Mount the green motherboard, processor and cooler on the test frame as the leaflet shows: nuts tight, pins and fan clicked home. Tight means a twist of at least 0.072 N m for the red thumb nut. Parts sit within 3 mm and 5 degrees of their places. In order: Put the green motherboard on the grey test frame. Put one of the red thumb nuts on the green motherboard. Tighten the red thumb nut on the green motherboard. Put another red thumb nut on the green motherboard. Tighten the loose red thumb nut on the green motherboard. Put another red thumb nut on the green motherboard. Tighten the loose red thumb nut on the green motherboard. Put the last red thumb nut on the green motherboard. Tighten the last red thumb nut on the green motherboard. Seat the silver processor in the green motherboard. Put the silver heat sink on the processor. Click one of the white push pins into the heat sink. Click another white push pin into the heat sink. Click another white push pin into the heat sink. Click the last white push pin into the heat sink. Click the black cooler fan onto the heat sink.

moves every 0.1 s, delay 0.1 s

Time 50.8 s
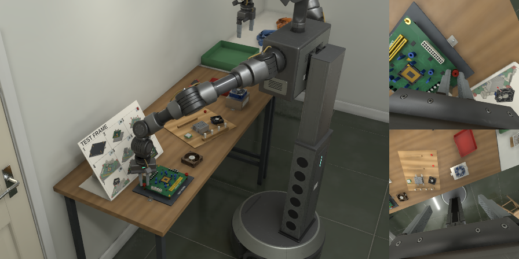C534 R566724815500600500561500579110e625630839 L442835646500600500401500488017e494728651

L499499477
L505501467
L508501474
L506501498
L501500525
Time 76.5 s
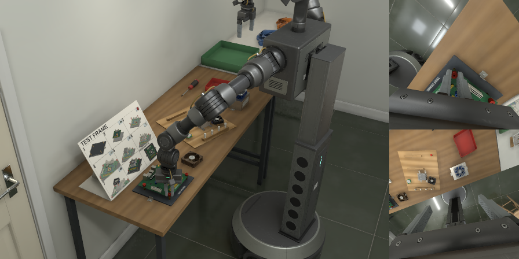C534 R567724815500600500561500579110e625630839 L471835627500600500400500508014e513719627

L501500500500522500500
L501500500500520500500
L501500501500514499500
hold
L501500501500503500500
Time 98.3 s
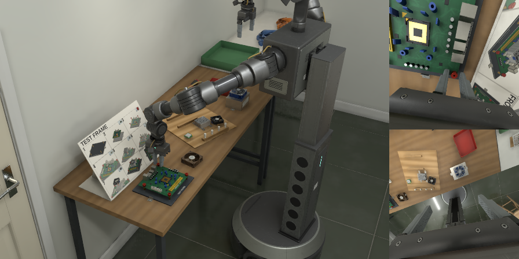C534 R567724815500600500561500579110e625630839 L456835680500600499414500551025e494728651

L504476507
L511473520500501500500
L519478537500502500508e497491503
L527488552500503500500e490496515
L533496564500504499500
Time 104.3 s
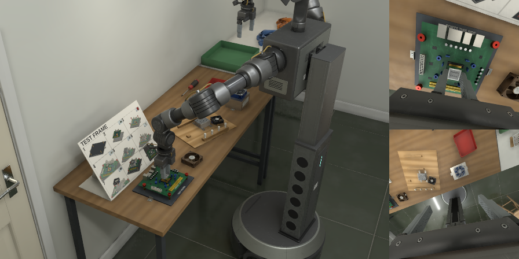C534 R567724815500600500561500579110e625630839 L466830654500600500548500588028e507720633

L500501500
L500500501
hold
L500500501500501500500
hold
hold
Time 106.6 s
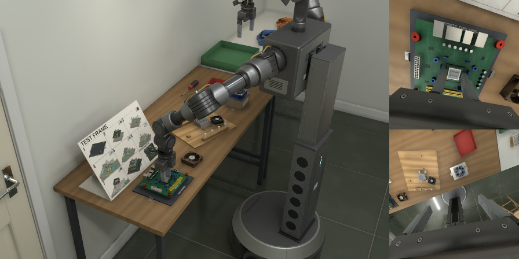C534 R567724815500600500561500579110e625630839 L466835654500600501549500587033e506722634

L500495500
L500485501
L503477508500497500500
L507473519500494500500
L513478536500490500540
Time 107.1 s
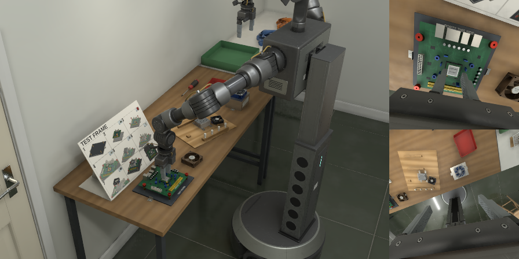C534 R567724815500600500561500579110e625630839 L466829656500600501547500588033e507720632

L518488553500485500540
L523496565500482500540e481503518
L524500569500480499534
L524500570500480500500
L525500569500480499500
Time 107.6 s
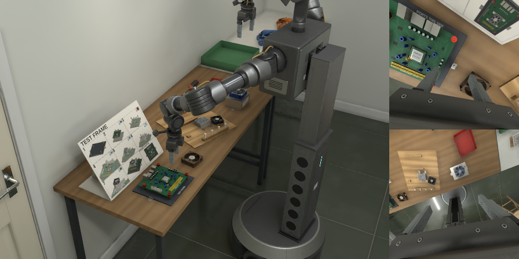C534 R567724815500600500561500579110e625630839 L476824682499600500522500598075e503720637

L526500570500480500500
L525500570500480499500
L525500570500480499500e470511557
L524500570500480500500e472510563
L524500570500480500500e476511567
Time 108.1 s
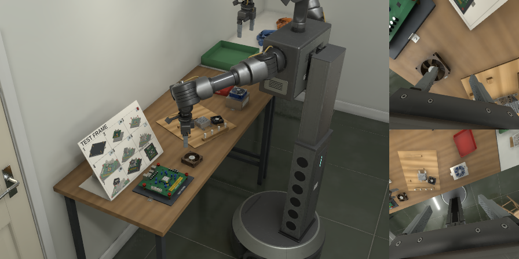C534 R567724815500600500561500579110e625630839 L489824716500600500489500599075e489726659

L524500569500480500500e481511570
L525499570500479500500
L525499569500480500500e491506576
L526500570501480500500e496500578
L524500568500480500500
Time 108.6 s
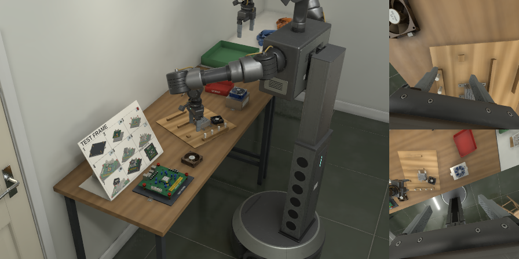C534 R567724815500600500561500579110e625630839 L503824752500600500455500589075e481730702

L522501563500481500500e507500569
L519503551500485499500e509497556
L513508536501490500500e508499538
L506513519501494500500
L502514506
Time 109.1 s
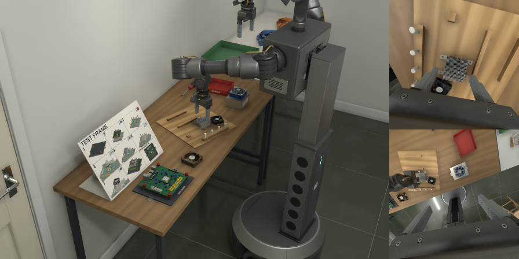C534 R567724815500600500561500579110e625630839 L511826774500600500436500577075e485730725

L500509501
hold
L500500500
hold
hold
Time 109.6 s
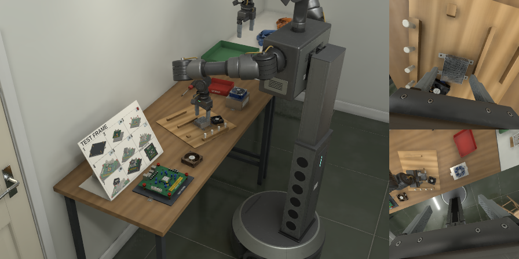C534 R567724815500600500561500579110e625630839 L511829775500600500435500576075e486732727

hold
L500508499
L500515499499501500500
L500520499
L500517501
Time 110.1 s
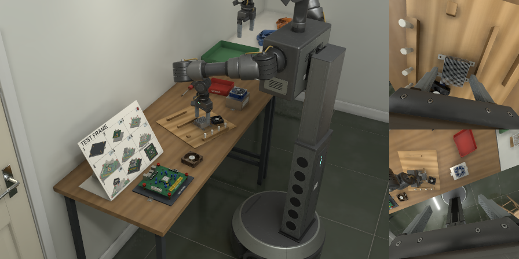C534 R567724815500600500561500579110e625630839 L511834774500600499436501577075e487735728

L500511500
L500504500
hold
L500500499500500500475
hold
L500500500
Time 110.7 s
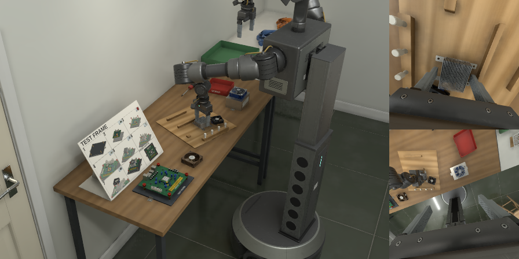C534 R567724815500600500561500579110e625630839 L511837774500600499436500577073e488737728

hold
hold
hold
hold
L500500500500500500490
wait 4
L500490500
L500478498
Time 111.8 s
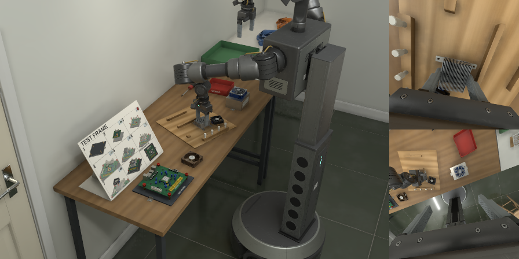C534 R567724815500600500561500579110e625630839 L511837774500600499436500577057e488737728

L497465491500502500500
L493461480500506500500
L486470461500511500500e486473459
L481483444500516500500e487480442
L477495434500518500500e491487432
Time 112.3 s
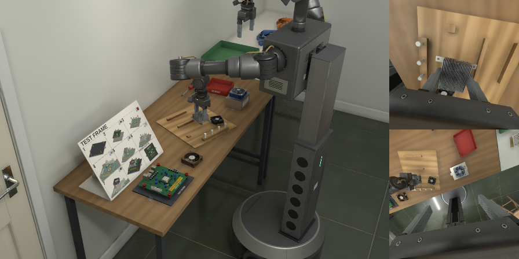C534 R567724815500600500561500579110e625630839 L507823765500600500444500583057e483728719

L476498431500519500500e496490425
L476500431500519500500e503493425
L476499431500520500500e509492425
L476499430499520500500e514491426
L476499431499520500500e519491429
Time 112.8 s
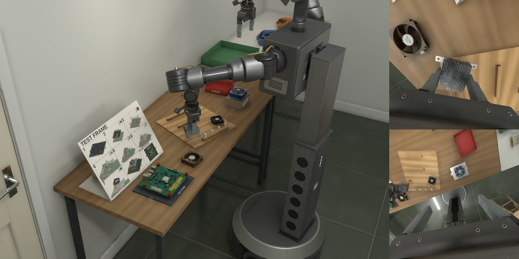C534 R567724815500600500561500579110e625630840 L495822732500600500473500596057e481723684

L476500431500520500500e525493432
L475500430500520500500e529493435
L475500429500520500500e531492441
L476499429500520501500
L476499431500520501500
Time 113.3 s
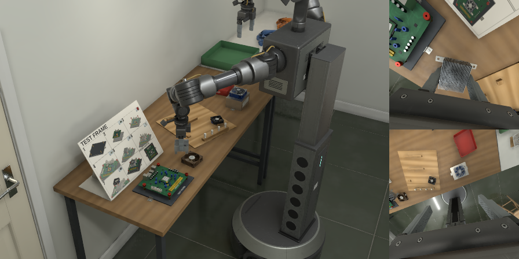C534 R567724815500600500561500579110e625630840 L482822698500600500506500600057e493719652

L477499431499520501500
L476499432499520500500
L476499432499520500500
L479500440500518500500
L482501450500515501500
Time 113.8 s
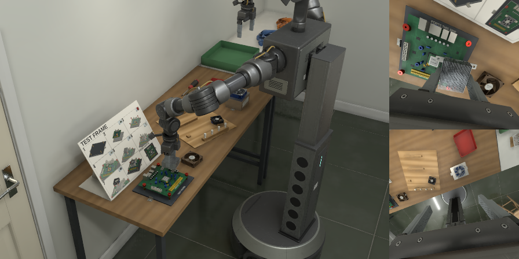C534 R567724815500600500561500579110e625630839 L470822665500600500538500593057e507717633

L489505468500510501500
L494509484
L498509496499502500500
L500507500
hold
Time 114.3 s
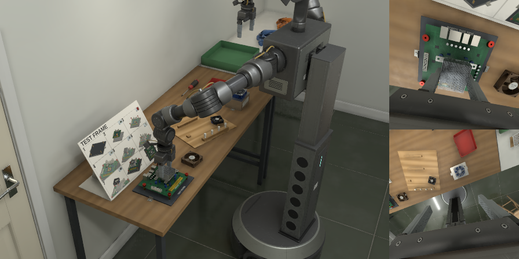C534 R567724815500600500561500579110e625630839 L465826654499600500548501587057e509718631

hold
hold
hold
hold
L500500500
L500503501500501500500
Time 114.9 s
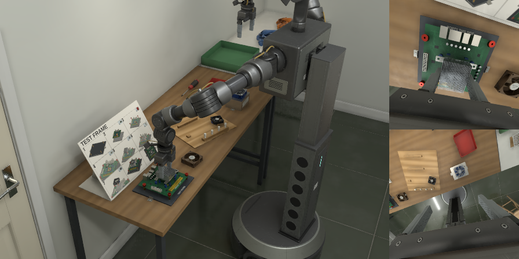C534 R567724815500600500561500579110e625630839 L466826654499600500548501588057e508718631

L500505500
L500506501
L500506500
L500505501
L500505500
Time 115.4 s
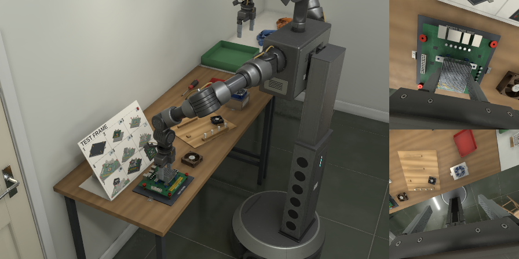C534 R567724815500600500561500579110e625630839 L465829654499600500549501587057e507719632

hold
hold
hold
L500500500500500500519
hold
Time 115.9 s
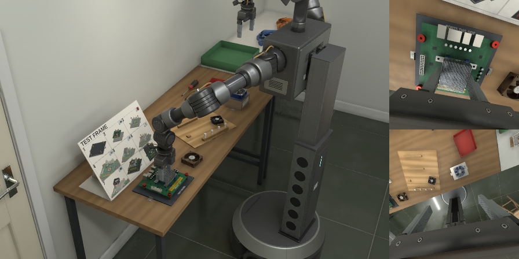C534 R567724815500600500561500579110e625630839 L465830654499600500549500587057e507719633

hold
hold
hold
hold
L501494501
L501485501
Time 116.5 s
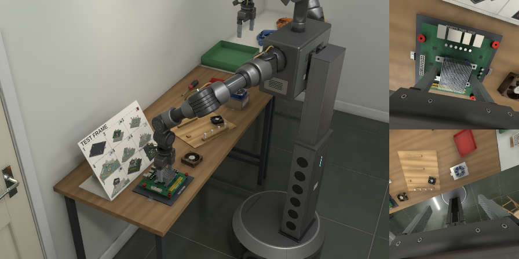C534 R567724815500600500561500579110e625630839 L465829654499600500549500587076e507719633

L505477508
L511476519
L519482536500499500460
L526491550500499500460
L532497561500499500460
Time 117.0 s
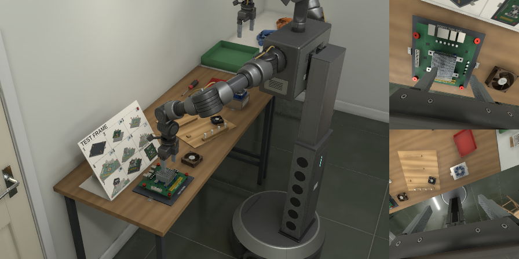C534 R567724815500600500561500579110e625630839 L470821663499600500548501588076e510717630

L534500565500499499460e477500521
L535500566501499499468e472500530
L534499565501499499500
L535500565500498499500
L535500565
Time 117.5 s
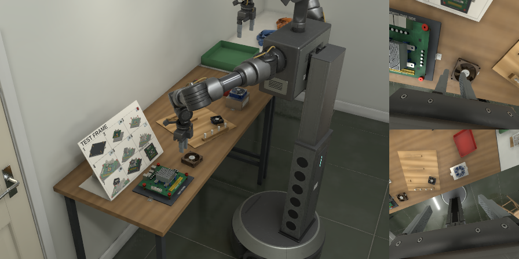C534 R567724815500600500561500579110e625630839 L489821697500600500547500588026e496718646

L535500565e464505561
L534500565501499500500e468506569
L534500564
L534500563500498499500
L531503557
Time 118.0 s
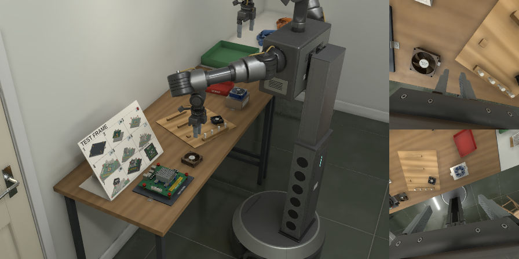C534 R567724815500600500561500579110e625630839 L505821724499600500545500589026e484721672

L525510545
L516517529
L507521514501499500500
L502518504e502511508
Le501504502
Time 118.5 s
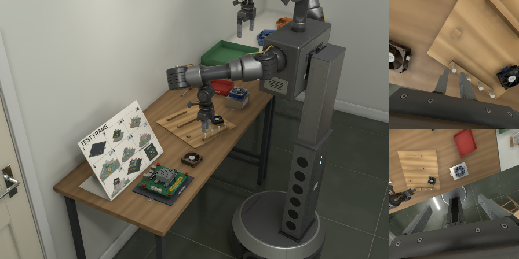C534 R567724815500600500561500579110e625630839 L514827740500600500544500590026e481728698

hold
hold
hold
L500506500
L500512500
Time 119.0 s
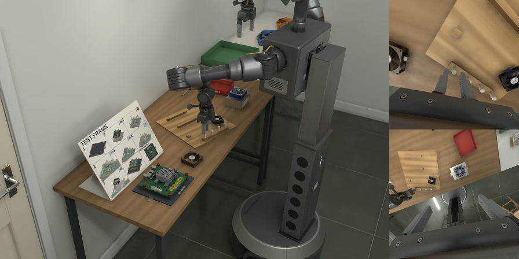C534 R567724815500600500561500579110e625630839 L514829741500600500544500590026e481729698

L500515500
L500513500499500500500
hold
L501503500
hold
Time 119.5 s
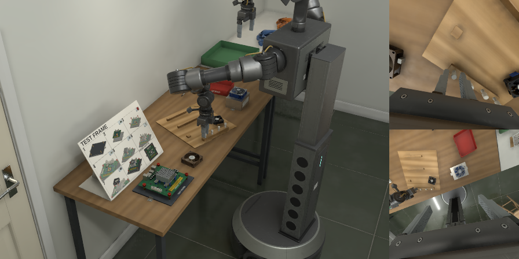C534 R567724815500600500561500579110e625630839 L514834741500600499544500590026e482733699

L500500500500500500481
hold
hold
hold
hold
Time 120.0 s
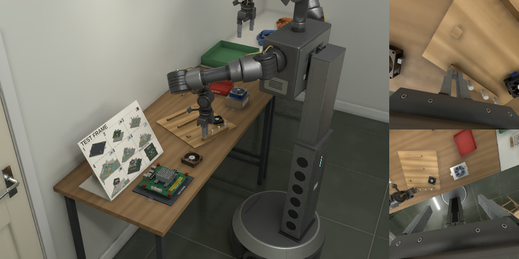C534 R567724815500600500561500579110e625630839 L514834741500600499544500590011e482733699

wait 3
L501489499
L500477498
L497461493500497500500
L493454484500493500500
L485459467500485500500
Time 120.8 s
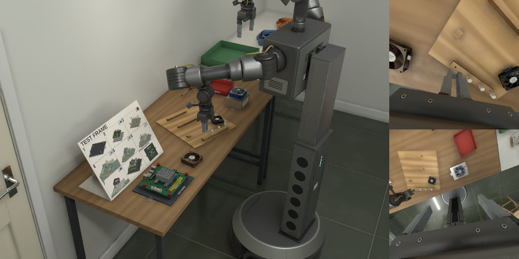C534 R567724815500600500561500579110e625630839 L513824739500600500542500591011e481728697

L477474450500479500500e509476432
L471488437500473500500e519484418
L470496432500471500500e528491416
L469499431500470500500e535493418
L469500431500471500500
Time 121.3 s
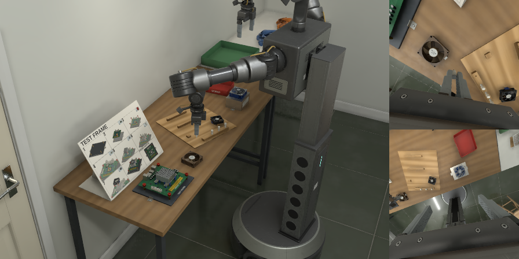C534 R567724815500600500561500579110e625630839 L499814710500600500499500600011e490716657

L470500433500471500500
L470500432499471501500
L469500432499470501500
L468500431499470500500
L469500432500470500500
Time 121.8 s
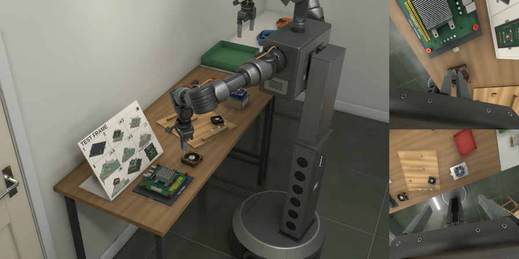C534 R567724815500600500561500579110e626630839 L485814681500600500456500590011e506716634

L469500431499470500500
L470500433499471501500
L470501436499472501500
L476509448500477501500
L482519462500483500500
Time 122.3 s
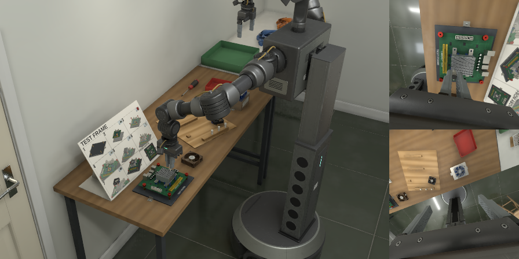C534 R567724815500600500561500579110e626630839 L470815649500600501419500559011e517716624

L490525480499491500500
L495523493
L499516499
L501509501
hold
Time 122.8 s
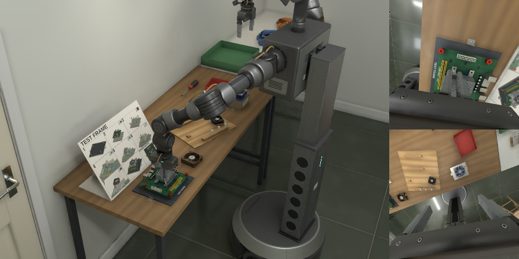C534 R567724815500600500561500579110e626630839 L466825641500600500413500549011e513718627

hold
L500500500
hold
hold
L500500500
L500502500
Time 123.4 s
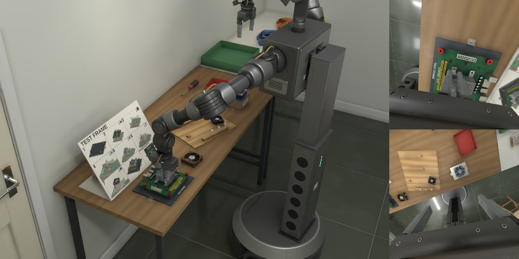C534 R567724815500600500561500579110e626630839 L466825641500600500413500549011e513718627

L500503500
L500504501
L500504501
L500505501
L500504500
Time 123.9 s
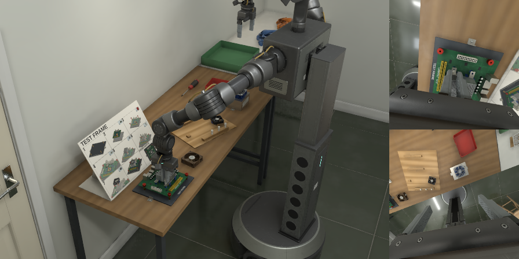C534 R567724815500600500561500579110e626630839 L466827641500600500413500549011e512718628

hold
hold
hold
L500504500
L501506500
L500508500
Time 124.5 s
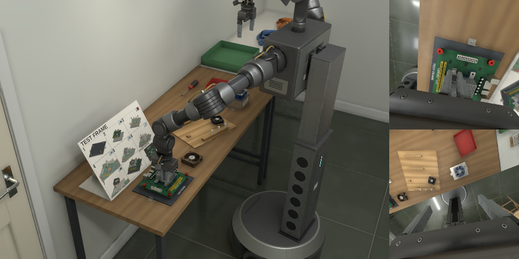C534 R567724815500600500561500579110e625630839 L466828641500600500413500549011e511718629

L500509500
L500510500
L500511500
L500509500
hold
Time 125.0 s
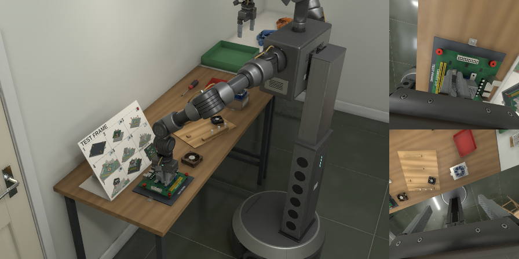C534 R567724815500600500561500579110e625630839 L466829641500600500413500549011e511719629

L500504500
L500499500
hold
hold
L501498500
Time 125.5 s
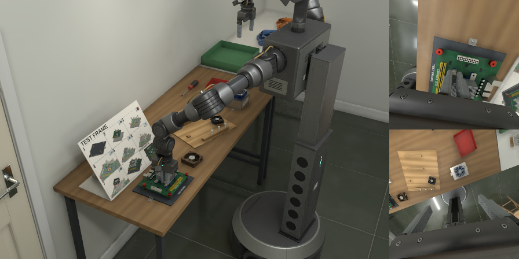C534 R567724815500600500561500579110e626631839 L466829641501600500413500549011e511719629

hold
hold
L500500500
hold
hold
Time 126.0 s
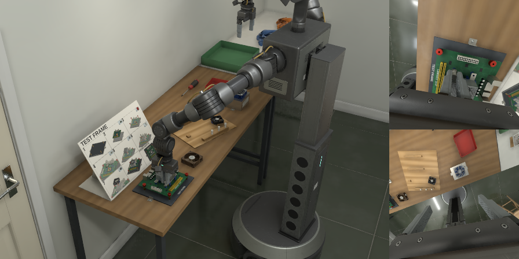C534 R567724815500600500561500579110e626630839 L466829641500600500413500549011e511719629

hold
L500500500500500500511
hold
hold
hold
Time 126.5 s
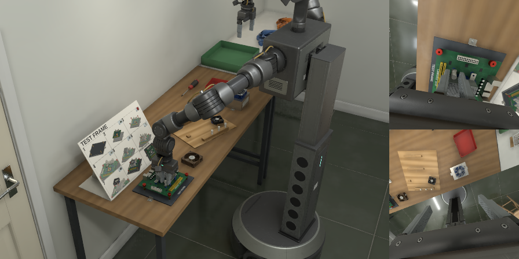C534 R567724815500600500561500579110e626630839 L466829641500600500413500549022e511719629

L500496500
L500486500
L502478503
L506478511
L512484523500500500504
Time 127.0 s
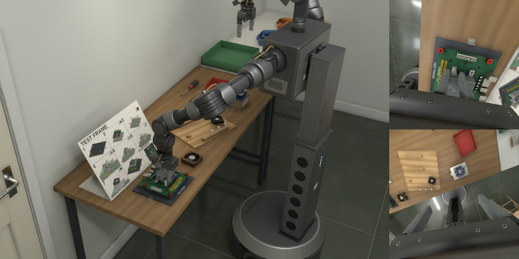C534 R567724815500600500561500579110e625630839 L466824642500600500413500549022e513718627

L520492538
L526497552
L530500561500501500500
L532500564
L533500565500501499500
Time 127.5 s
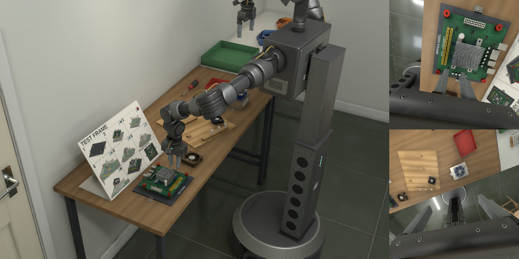C534 R567724815500600500561500579110e625630839 L478821663499600500413500550026e514717626

L533500565
L533500565501501499500e468505532
L533500566e464505541
L532499565500501500500
L533500565
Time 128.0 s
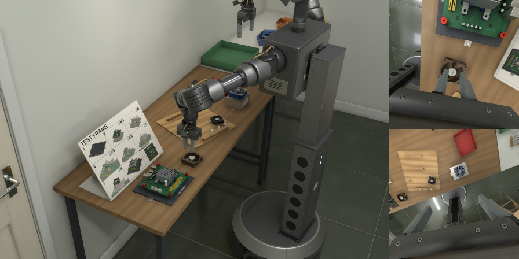C534 R567724815500600500561500579110e625630839 L496821697500600500414500551026e497720645

L533500566500501500500
L533500566e465512576
L533500565e470509584
L533500564500501499500
L533500564
